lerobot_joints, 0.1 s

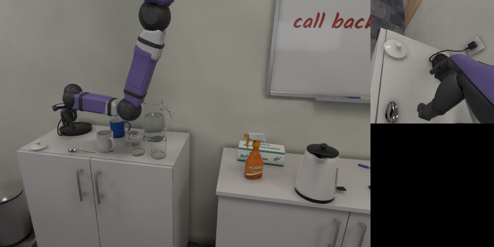R joints -45 13 93 63 -61 -29, 451 250 109, 3 -7 -100, 99 12 2, 69, tips 15 5 122, 24 90 123, 6 89 123, -9 31 78, -19 32 70. Torso joints 384. Base. Camera -927 518 607, 77 -54 -35, -57 -82 1
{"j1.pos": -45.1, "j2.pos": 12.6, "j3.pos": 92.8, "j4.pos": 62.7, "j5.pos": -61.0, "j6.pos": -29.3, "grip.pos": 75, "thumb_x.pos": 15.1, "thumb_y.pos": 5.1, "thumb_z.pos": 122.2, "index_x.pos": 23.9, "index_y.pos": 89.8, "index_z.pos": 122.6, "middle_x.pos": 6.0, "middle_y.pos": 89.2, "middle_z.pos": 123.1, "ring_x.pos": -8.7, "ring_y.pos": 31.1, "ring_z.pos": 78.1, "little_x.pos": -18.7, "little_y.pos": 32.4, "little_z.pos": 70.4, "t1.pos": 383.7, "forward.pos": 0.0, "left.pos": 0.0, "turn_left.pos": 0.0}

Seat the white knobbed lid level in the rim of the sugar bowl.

{"j1.pos": -44.0, "j2.pos": 16.7, "j3.pos": 83.2, "j4.pos": 47.3, "j5.pos": -57.9, "j6.pos": -18.6, "grip.pos": 55, "thumb_x.pos": 15.1, "thumb_y.pos": 12.9, "thumb_z.pos": 122.1, "index_x.pos": 23.8, "index_y.pos": 78.2, "index_z.pos": 123.1, "middle_x.pos": 6.0, "middle_y.pos": 78.1, "middle_z.pos": 123.0, "ring_x.pos": -8.8, "ring_y.pos": 30.8, "ring_z.pos": 78.2, "little_x.pos": -18.0, "little_y.pos": 32.6, "little_z.pos": 70.5, "t1.pos": 383.7, "forward.pos": 0.2, "left.pos": -0.2, "turn_left.pos": 0.0}
